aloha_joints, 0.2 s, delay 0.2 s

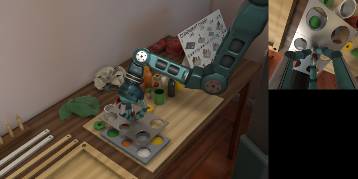R joints -50 10 99 36 -90 120, 279 336 142, 1 0 -100, 45 -89 0, 20, tips 0 -14 150, 17 10 152, -18 10 152. Torso joints 815. Base. Camera -532 614 887, 76 -28 -59, -37 -93 -5
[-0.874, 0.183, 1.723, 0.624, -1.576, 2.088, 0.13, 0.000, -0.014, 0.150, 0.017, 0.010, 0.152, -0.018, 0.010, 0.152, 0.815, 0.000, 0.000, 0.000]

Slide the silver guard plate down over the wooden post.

[-0.875, 0.164, 1.565, 0.631, -1.430, 1.984, 0.03, 0.000, -0.008, 0.147, -0.005, 0.003, 0.141, 0.003, 0.003, 0.141, 0.815, 0.000, 0.000, 0.000]
